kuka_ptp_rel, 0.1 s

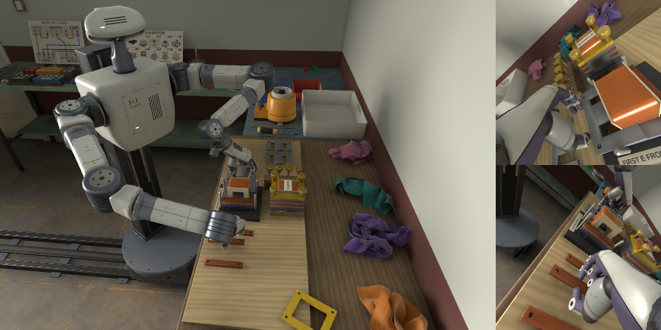R joints 79 19 -86 45 120 -87 -99, 619 -116 38, 0 0 -100, -52 86 0, 6, tips 17 32 107, 19 61 108, 7 45 63, -10 43 56, -22 42 51. L joints 95 31 -107 122 58 -101 133, 470 131 76, 0 0 -100, -76 -65 0, 44, tips 15 -17 124, 24 -76 125, 6 -76 125, -10 -40 66, -21 -39 60. Torso joints 617. Base. Camera 1062 -536 807, -51 61 -61, 77 63 -2

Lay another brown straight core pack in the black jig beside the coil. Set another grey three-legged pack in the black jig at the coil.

R: PTP_REL {A1 0.00, A2 -0.02, A3 0.00, A4 -0.05, A5 0.00, A6 -0.02, A7 -0.02}
R: GRIP(0.0)
L: PTP_REL {A1 -0.02, A2 -0.46, A3 0.21, A4 -0.49, A5 0.20, A6 -0.07, A7 -0.10}
L: GRIP(44.1)
